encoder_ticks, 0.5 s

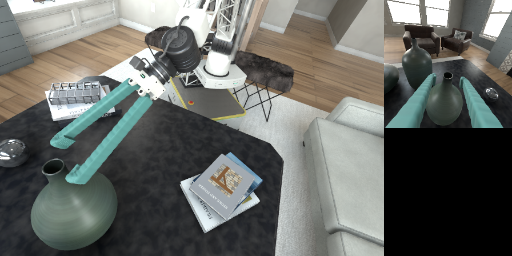R joints 40 39 85 -78 26 -84, 874 -918 825, 25 -78 -58, -95 -31 1, 105. Torso joints 151. Camera 1250 -794 1286, -62 36 -70, 36 92 16
2504,2487,3018,1166,2349,1089,105,151

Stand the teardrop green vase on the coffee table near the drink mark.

2520,2539,2961,1162,2339,1083,54,151
